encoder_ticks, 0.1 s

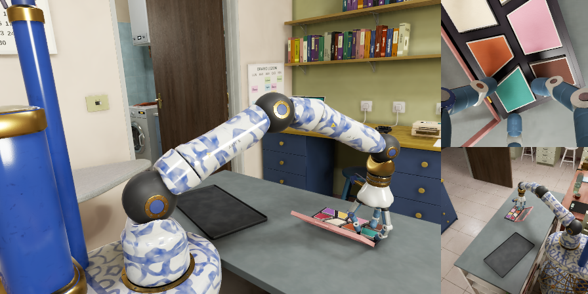R joints 19 59 -19 61 25 64 19, 605 -265 32, 5 9 -99, 50 -86 -6, 45, tips 0 -30 147, 25 15 147, -28 16 147. Torso joints 476. Base. Camera -246 -517 506, 69 68 -25, 69 -72 -6
2268,2721,1835,2738,2330,2776,2268,45,0,-30,147,25,15,147,-28,16,147,476,0,0,2048

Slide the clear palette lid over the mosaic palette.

2263,2706,1835,2741,2321,2787,2258,62,0,-41,147,35,20,147,-37,21,147,476,0,0,2048
